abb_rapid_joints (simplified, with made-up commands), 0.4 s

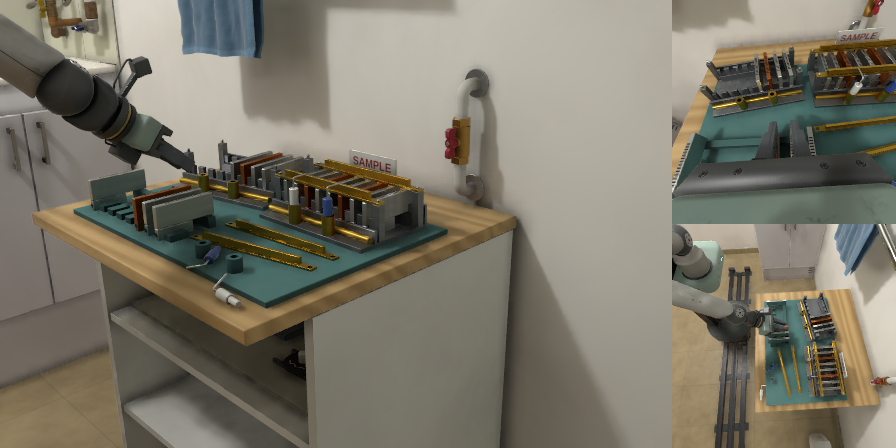R joints -85 -56 -124 114 -139 -4 -109, 497 -361 111, 77 4 -63, 6 -100 0, 17. Torso joints 455. Base. Camera -59 -1367 400, 62 71 -34, 75 -66 -2
MoveAbsJ [-84.6,-55.6,-123.8,113.8,-138.7,-4.2,-108.9], v10, fine, tool0;
g_MoveTo 17.4;
Set_torso [455.1];
Set_base [0.0,0.0,0.0];

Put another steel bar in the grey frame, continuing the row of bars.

MoveAbsJ [-79.0,-61.3,-122.7,115.6,-141.3,-1.8,-112.9], v150, fine, tool0;
g_MoveTo 16.9;
Set_base [0.0,-0.2,0.0];
